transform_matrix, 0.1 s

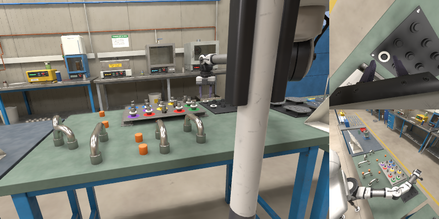R 914 -90 55, 1 0 -100, -52 -85 -1, 48. Base. Camera -144 342 313, 95 -15 -29, -17 -98 -6
matrix: 0.855 -0.519 0.006 0.914 -0.519 -0.855 0.003 -0.090 0.003 -0.005 -1.000 0.055; gripper: 0.048
base: 0.000 0.000 0.000

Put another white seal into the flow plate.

matrix: 0.854 -0.520 0.005 0.915 -0.520 -0.854 0.002 -0.090 0.004 -0.004 -1.000 0.048
